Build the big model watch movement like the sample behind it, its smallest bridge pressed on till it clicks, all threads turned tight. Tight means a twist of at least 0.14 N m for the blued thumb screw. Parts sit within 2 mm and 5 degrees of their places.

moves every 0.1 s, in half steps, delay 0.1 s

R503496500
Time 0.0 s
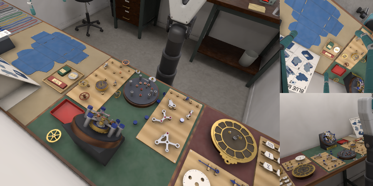C552 R394585441500600500587500450175t500404700i583548700m417548700e437521522

R510500497t500505500i496498500m504498500
R518506494
R521510491t500505500i496498500m504498500
Rt500504500i496498500m504498500
R510502497t500505500i496498500m504498500
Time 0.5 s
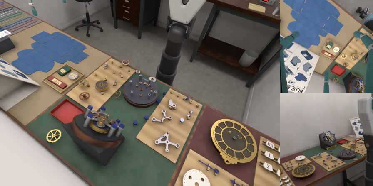C552 R395586440500600500587500451170t500409700i579546700m421546700e437521522

Rt500504500i497498500m503498500
Rt500504500i497498500m503498500
Rt500504500i497498500m503498500
Rt500504500i497498500m503498500
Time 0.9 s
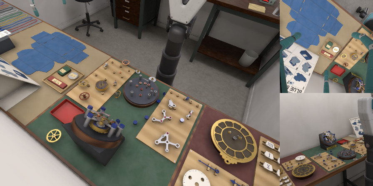C552 R396586440500600500587500450158t500415700i574543700m426543700e437521522

Rt500504500i497498500m503498500
Rt500504500i497498500m503498500
R506494501t500504500i497498500m503498500
Rt500504500i497498500m503498500
Rt500504500i497498500m503498500
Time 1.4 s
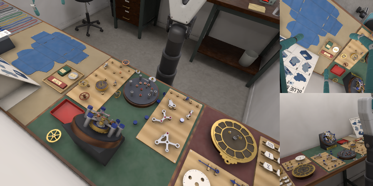C552 R396586440500600500587500451145t500422700i569540700m431540700e437521522

Rt500504500i497498500m503498500
R504496499t500504500i497498500m503498500
Rt500504500i497498500m503498500
Rt500504500i497498500m503498500
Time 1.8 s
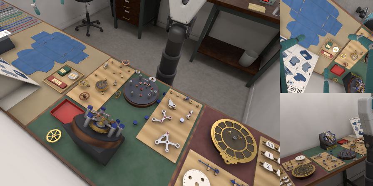C552 R397586440500600500587500451136t500427700i565537700m435537700e437521522

Rt500504500i497498500m503498500
R503498500t500504500i496498500m504498500
R502502499501500502500t500504500i496498500m504498500
R499508498501502504500t500504500i496498500m504498500
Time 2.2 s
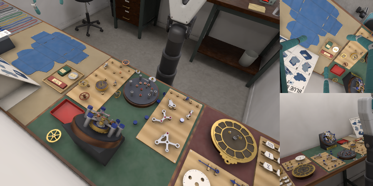C552 R397586440500600500587500451127t500432700i562535700m438535700e437521522

R495516496502502506500t500504500i496498500m504498500
R492524493503504508500t500504500i496498500m504498500
R489532489503504510500t500504500i496498500m504498500e490524490
R486540485504504512500t500504500i496498500m504498500e489530489
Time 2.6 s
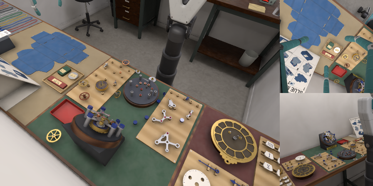C552 R395588439498600501586502450116t500437700i557533700m443533700e436522522

R484548482504504515500t500504500i496498500m504498500e487534487
R483554478505504519500t500504500i496498500m504498500
R484560472504504522500t500505500i496498500m504498500
R485564464503502523500t500505500i496498500m504498500
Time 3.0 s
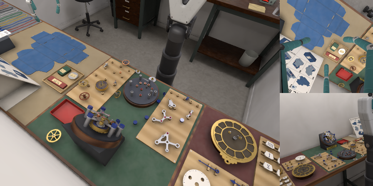C552 R392596437491600504585510448106t500442700i552530700m448530700e434527519

R487566457501500524500t500505500i496498500m504498500
R490568447498498527500t500505500i496497500m504497500
R495568438496494531500t500505500i496497500m504497500
R501564426490490533500t500505500i496497500m504497500
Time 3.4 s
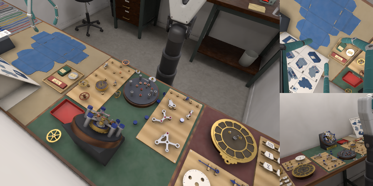C552 R388606431478598505582521447094t500449700i547527700m453527700e432534515

R509556413486484534500t500505500i496498500m504498500e489550476
R515548401480476536500t500505500i496498500m504498500e493544478
R524534386475466537500t500505500i496498500m504498500e494538479
R535520375472452539500t500505500i496498500m504498500e496528485
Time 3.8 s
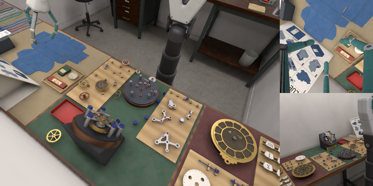C552 R387616418461592497581532452082t500455700i542524700m458524700e430543510

R551502365469438539500t500505500i496498500m504498500
R571484362468424540500t500505500i496497500m504497500
R598464362469408542500t500505500i496497500m504497500
R629450369470394546500t500505500i496497500m504497500
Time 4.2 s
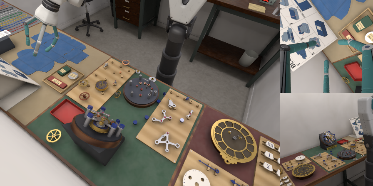C552 R392617396448580471585544470071t500462700i538522700m462522700e429548507

R664444382474382548500t500506500i495498500m505498500
R699444405476374551500t500506500i495498500m505498500
R731448434479370551500t500506500i495498500m505498500
R756456465482366552500t500506500i495497500m505497500
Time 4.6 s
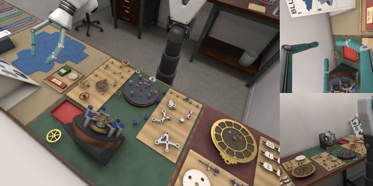C552 R414608373460561432577563512058t500469700i532519700m468519700e430547510

R770464497482366552500t500506500i495497500m505497500
R767472527481366550500t500506500i495497500m505497500
R751482552481370547500t500506500i495497500m505497500
R722492572482374546500t500506500i495497500m505497500
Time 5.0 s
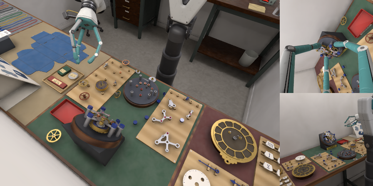C552 R456601368501547412534583545043t500477700i526515700m474515700e432542515

R684500583482380546500t500506500i495497500m505497500
R643504585481388545500t500506500i495497500m505497500
R602506581480394543500t500506500i495497500m505497500
R568508579482400542500t500506500i495497500m505497500
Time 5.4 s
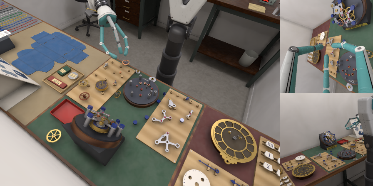C552 R491601381545545423482589542028t500485700i520512700m480512700e433538517

R545516582483402541500t500506500i495497500m505497500
R531528587487400543500t500506500i495497500m505497500
R529546594491398547500t500506500i495497500m505497500
R527566598494394555500t500505500i495497500m505497500
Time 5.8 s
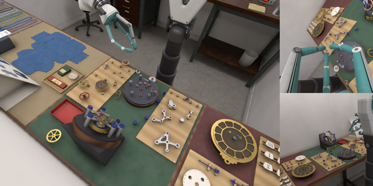C552 R502604396569552449447584513014t500492700i514508700m486508700e432540515

R521584593496398561500i495497500m505497500e477554434
R510594578497406562500i495497500m505497500e467514412
R498596560497416565500i495497500m505497500e466496403
R486596544495422569500i495497499m505497499e467490394
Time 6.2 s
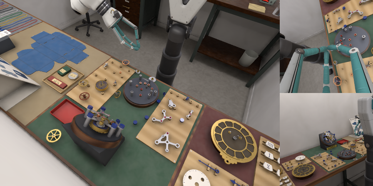C552 R506616412569571484428565477002t500497700i508505700m492505700e429549506

R470594530492424574500t500503499e472494388
R456584511489432574500t500506498i493496497m507496497e478496393
R449564489487446565500e485496408
R446548476486454561500
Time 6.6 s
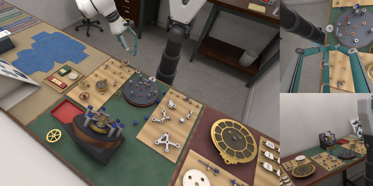C552 R501632419543590503425537446000t500497700i506504700m494504700e424549490

R445536464483460556500t500505498
R446524456481464555500e493492432
R448514452481470550500e497490440
R453506448481472545500e497486444
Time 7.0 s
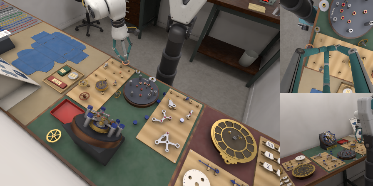C552 R490640414512599502432509427000t500497700i506504700m494504700e423548476

R457500447482476539500e501488452
R461494449482480536500i494497497m505497497e500488460
R466490453484484532500e500488464
R473488458485486527500t500504498e502490473
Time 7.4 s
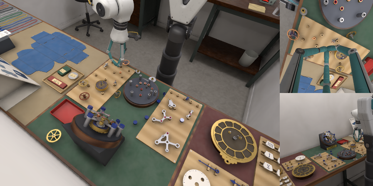C552 R480640405490599492444488418000t500497700i506504700m494504700e423547466

R479488463487490523500i495496498e500488477
R485490471491492517500
R491492482494494512500
R496494488496496508500i495497498
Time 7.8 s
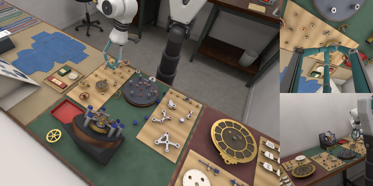C552 R475639399478596484452475416000t500497699i506504700m494504699e423545461

hold
Rm505497498
hold
hold
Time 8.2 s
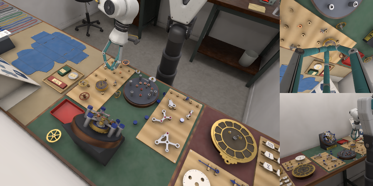C552 R474638397475595482454472416000t500497699i506504700m494504699e423545459

R516520495
R529544488
R543570480t500503498
R547582476
R546578478499500498500
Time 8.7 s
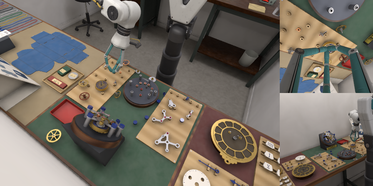C552 R477644396475595482454472416000t500497699i506504700m494504699e424548454

R538564484
R526542491
hold
hold
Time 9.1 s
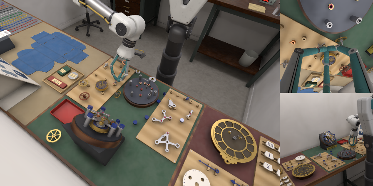C552 R483655392475595482454472416000t500497699i506504700m494504699e428556446

R506500501
hold
hold
R506506498502488503500i496498498
R508514497508474507500
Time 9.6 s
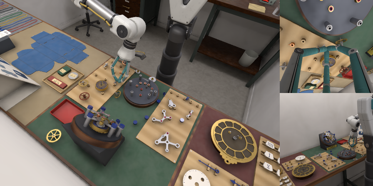C552 R484656392476595482454472416000t500497699i506504700m494504699e428557445

R509520496509462508500
R511522494510460510500
R506524495508470507500
R502524496
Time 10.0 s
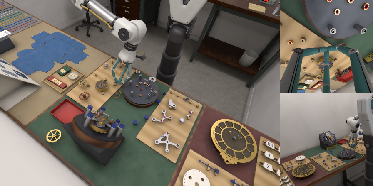C552 R484659391475595481469474409000t500497699i506504699m494504699e429557442

R500520497
R499514498
hold
hold
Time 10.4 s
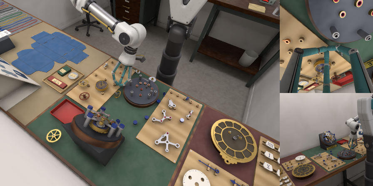C552 R484662391475595482476476406000t500497699i506504699m494504699e430558441

R503500500
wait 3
Rm504498498
R501498504t500503499
R496498508
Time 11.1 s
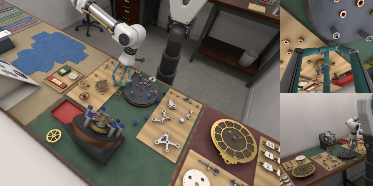C552 R484663391475595482476476406000t500497699i506504699m494504699e430558441

R494498512
R493498513
R493498513
R494498512
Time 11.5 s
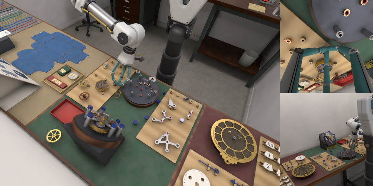C552 R483663392475595482476476406000t500497699i506504699m494504699e429558443

R493498513
R494498515
R494498515
R495498514
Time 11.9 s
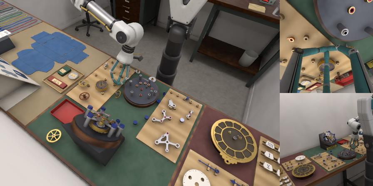C552 R481663394475595482476476406000t500497699i506504699m494504699e428557445

R494498512
R493498513
R493498513
R493498513
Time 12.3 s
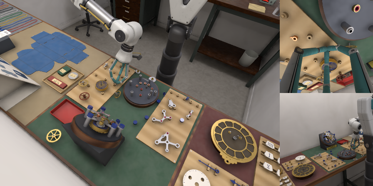C552 R480663396475595482476476406000t500497699i506504699m494504699e427557448

R493498513
R493498513t500507497i491495496m509494496
R494498512t500508497i490494496m510494496
R497498510
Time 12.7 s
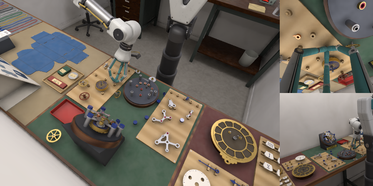C552 R478663398475595482476476406000t500497698i505504699m495504699e427556450

Ri490493496m510493496
Rt500508497
hold
Rt500509498
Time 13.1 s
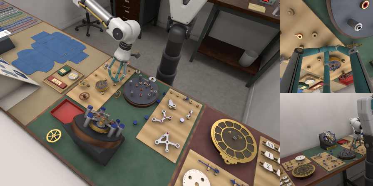C552 R478663399475595482476476406000t500497698i505504699m495504699e426556452

Rt500504499i495497498m505497498
R504498499t500504499
R506496498i495497498m504497498
R509490496
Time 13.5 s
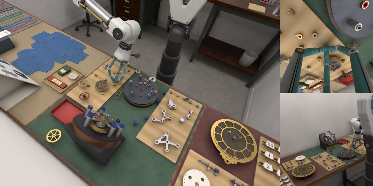C552 R478663399475595482476476406000t500497699i505505699m495505699e426556452

R512478499
R512470503500502500500
R509466506498510497500
R506470505497524492500
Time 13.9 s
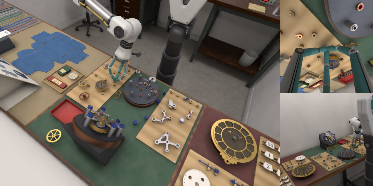C552 R479660399475595482475476406000t500497699i505505699m494505699e426555451

R502478503495546486500i496497498
R498486501493564480500e490500540
R496492501493584475500t500504498e491504544
R493492500491596472500e492504552
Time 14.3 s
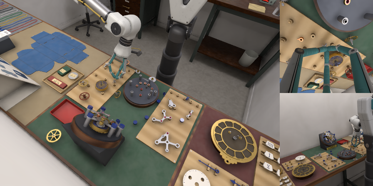C552 R479657399478596485452476416000t500497699i506505699m494505699e425555454

R491494502494608472500e493510550
R490494500494614472500t500503499e495506546
R490494500498616474500m505497499e498508540
R492494499499618476500
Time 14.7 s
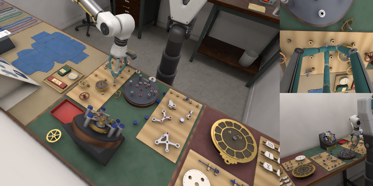C552 R478657400486599491411484457000t500497699i506505699m494504699e425556460

R490496500503618478500
R490496500504618479500
R490496500508618481500
R490496500511620484500
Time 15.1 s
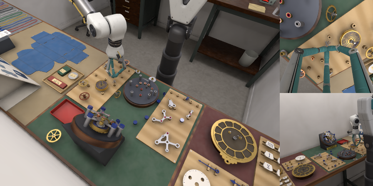C552 R477656400496600498402496519000t500497699i506504699m495504700e425558465

R492496499515620486500
R492496499517620489500e500504513
R492496499520618490500
R490496497522618493500t500503499m504497498
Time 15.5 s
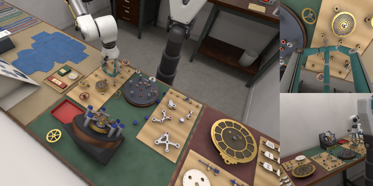C552 R476656401505600506433499574000t500497699i506504699m495504700e425560467

R490498500525618496500t500499499i499499499m501499498
R490498500526614498500t500492500i504502500m496502500
R493498500527608499500t500489501i507504501m493504501
R493496500526598501500t500491501
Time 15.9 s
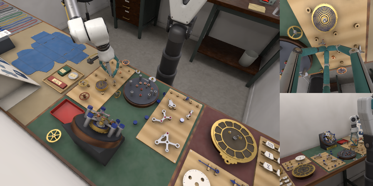C552 R474656401514598513490488599005t500491699i508505699m493505699e425561468

R494496499524584502500t500496500m497502500
R496498501522568503500i501500500m499500500
R498498501515544503500t500501500
Ri499499500
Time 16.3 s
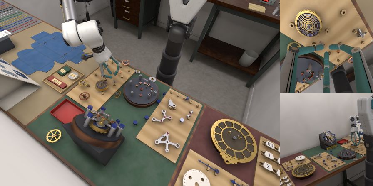C552 R474656401521596518533476591017t500485699i513508700m488508700e426563467

Rm501499500
hold
hold
R507498492504510509500e500496480
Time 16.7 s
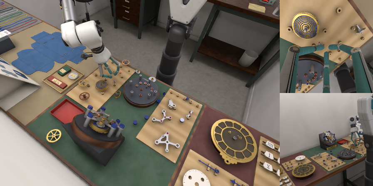C552 R473655402521596519539474588015t500486699i512507700m489507700e426563467

R513498485510520520500m499500500
R520500477517530532500
R525502473520538540500
R525504471522542546500
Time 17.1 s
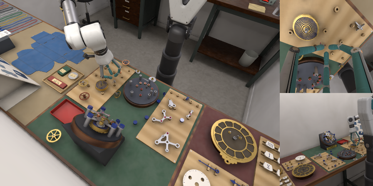C552 R474656399514596523551474582015t500486699i512507700m488507700e426563461

R527504472519542548500
R525502473518540547500
R522504476513536543500
R517502482509524531500
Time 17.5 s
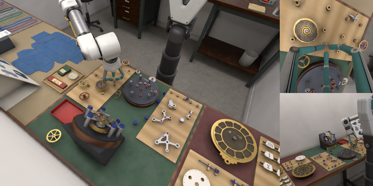C552 R477657396496595532573481565015t500486699i512507700m488507700e431566445

hold
hold
hold
hold
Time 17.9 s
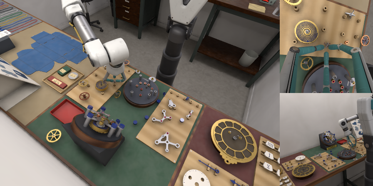C552 R478657394489593536580487559015t500486699i512507700m488507700e434567437

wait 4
R504500502
hold
hold
R502510506500502500500
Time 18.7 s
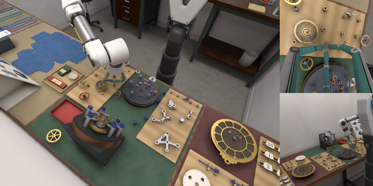C552 R478657394489593536580487559015t500486699i512507700m488507700e434567437

R500522510
R498528514
R499526511
R500520510500500500500
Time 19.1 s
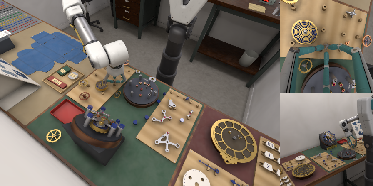C552 R477660396489593536580487558015t500486699i512507700m488507700e434568438

R500514507
R501508504
hold
hold
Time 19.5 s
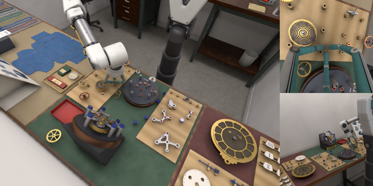C552 R477663397489593536580487558015t500486699i512507700m488507700e434570439

Rt500503500i497498500m503498500
Rt500505500i495497500m505497500
Ri495497500
Rt500505500i495497500m505497500
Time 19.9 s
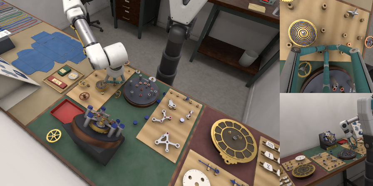C552 R477663397489593536580487558007t500490699i508505700m491505700e434570439

Rt500505500i495497500m505497500
Rt500505500m505497500
Rt500502499i495497498m504498498
Rt500505497i491494495m508496495
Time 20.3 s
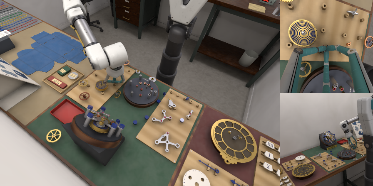C552 R477663397489593536580487558001t500493700i506504701m494503701e434570439

hold
Ri493496497m508496497
Rm507496497
hold
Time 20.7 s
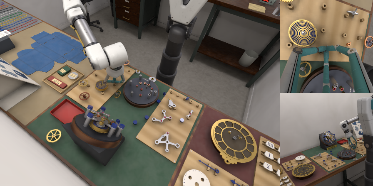C552 R477663397489593536580487558000t500494699i504502699m494503699e434570439

hold
R503496500
R503494500
R503492500
R503490500
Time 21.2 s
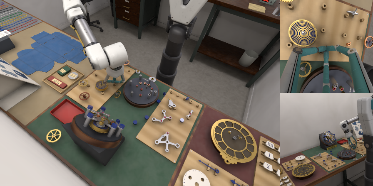C552 R477663396489593536580487558000t500494699i505502699m494503699e434570439

R502486503500494500500
R502484509500486500500i495499498
R501488517499472498500
R501496524497458500500
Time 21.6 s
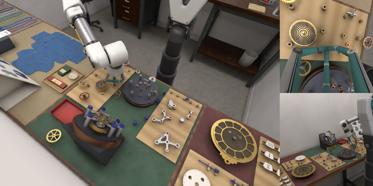C552 R477661397489593536579487560000t500494699i503501699m495504699e434569439

R500502533497448500500m506494497
R501506534500440500500
R500506533501440502500
R500506530504446502500
